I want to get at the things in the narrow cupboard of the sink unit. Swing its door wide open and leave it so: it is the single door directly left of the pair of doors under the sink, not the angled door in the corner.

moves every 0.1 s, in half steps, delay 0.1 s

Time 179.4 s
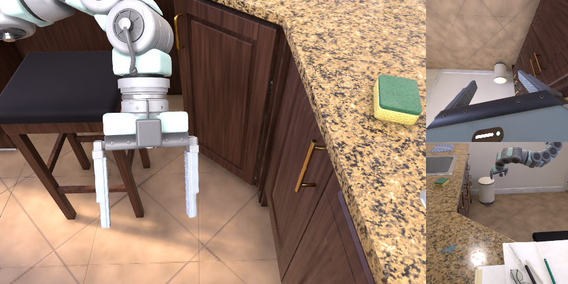C547 R477605306502575434596518523110e422552366

hold
B502504500
B507514500
B513527500
B518539500
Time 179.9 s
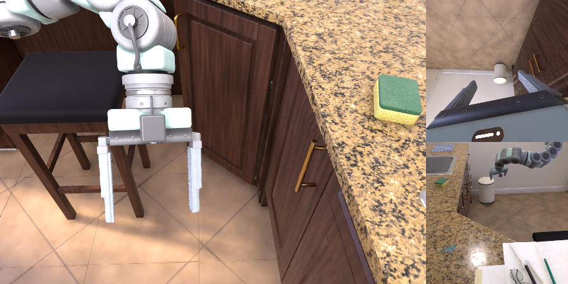C547 R479605310502575434596518523110e424552368

B522547501
B524551501
B524550500
B521545500
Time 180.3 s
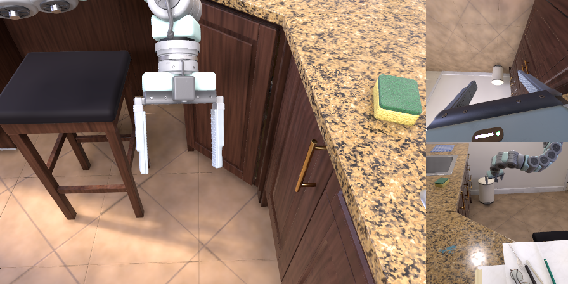C547 R489605332502575434596518523110e432552389

B517536500
B511524500
B505510500
hold
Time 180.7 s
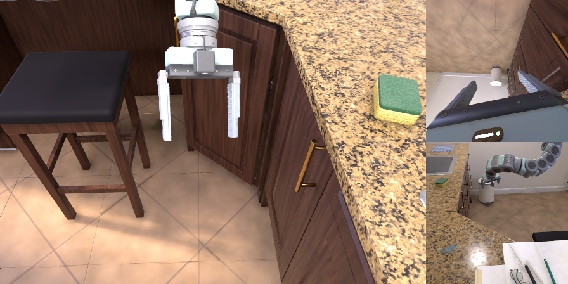C547 R495605347502575434596518523110e439552406

hold
hold
hold
hold
hold
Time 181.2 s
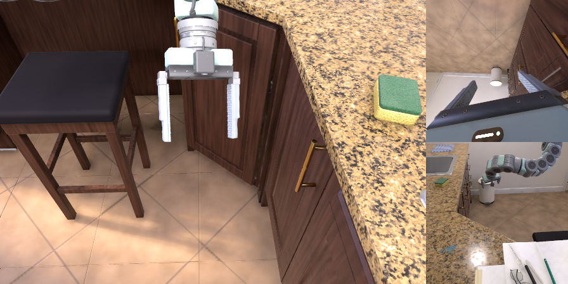C547 R495605346502575434596518523110e440552406

R503504499499502497500
R507510497500504493500
R512518496501506487500
R516524493504510479500e492520486
R521530492505512473500e489528479
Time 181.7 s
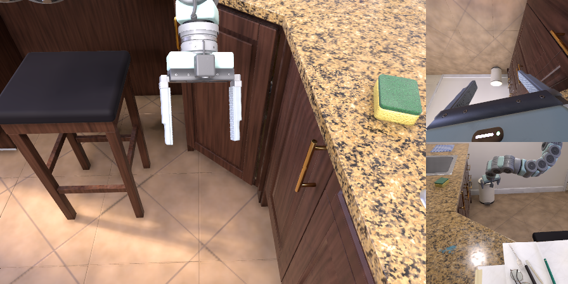C547 R496607345504575434597513520110e439553405

R527536491507516467500e488532474
R531542491510518461500e486534470
R534544491512520458500e481536467
R539544491515524453500e478540460
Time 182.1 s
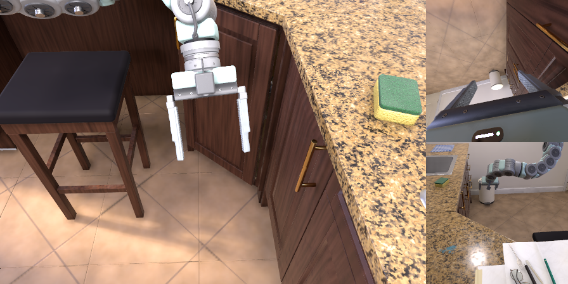C547 R501615343514576437599489508110e437560400

R540542492519526448500e476540456
R541540491524528444500e470540453
R539538494529528443500e466540448
R540534497533528443500e465538443
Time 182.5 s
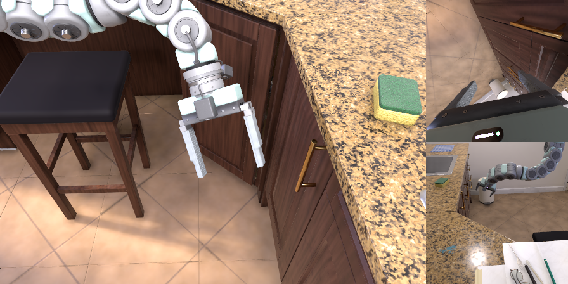C547 R510624341530576443588455486110e433568390

R540524499538530444500e465532440
R541516502542530441500e466530438
R537510505545528443500e463528434
R532504509549526448500e463522434
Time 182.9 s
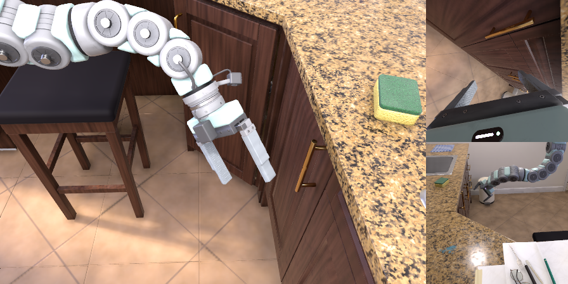C547 R518629341549573453557432453110e426575378

R530494512551524452500e467516437
R527488517554524456500e467510439
R523484519554522459500e471508441
R516482520553518465500e471504444
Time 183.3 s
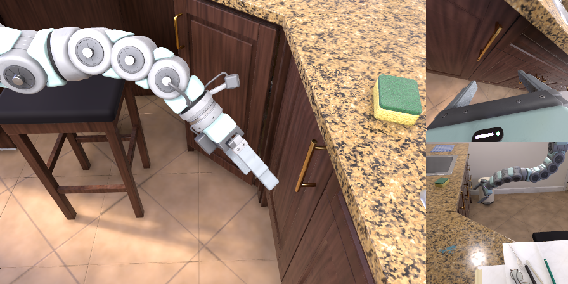C547 R524629343567567468522442422110e420578366

R512480522550516470500e474502448
R511480521548514476500e479498454
R509480520543510480500e483496459
R505482515537508483500e485496464
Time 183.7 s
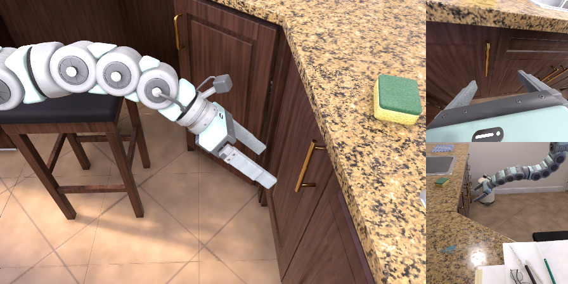C547 R527625348577561482500472404110e415579355

R502484515532508487500e488496471
R501488513524506492500e492496479
R501492510516502493500e493498484
R500496504509500496500
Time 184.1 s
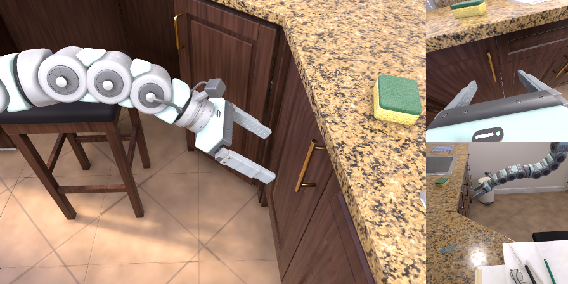C547 R528621351582556491492496400110e413578349

hold
hold
hold
R515508502500500500460
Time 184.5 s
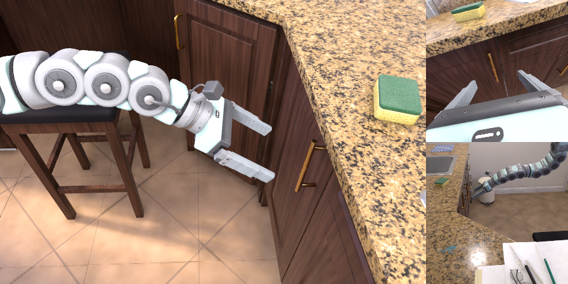C547 R528621351583555493492500400110e412577348

R533520504500500500460
R553532505500500500460
R563538504500502500460
R570542502500502500460
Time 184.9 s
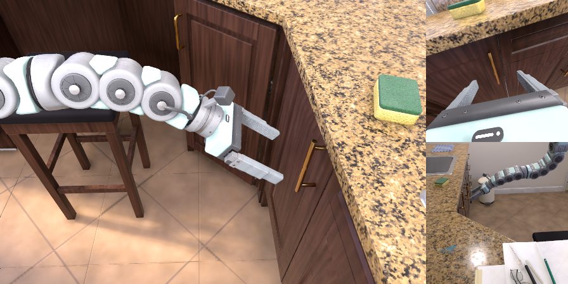C547 R534625352583555494492500400099e418578350

R567542502499500502460
R557536500499500502460
R545526500500500500464
R529520499
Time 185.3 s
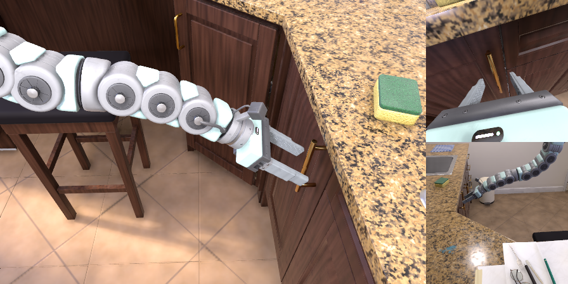C547 R548634352583555493491500400063e434578355

R518512497
R508504498
hold
hold
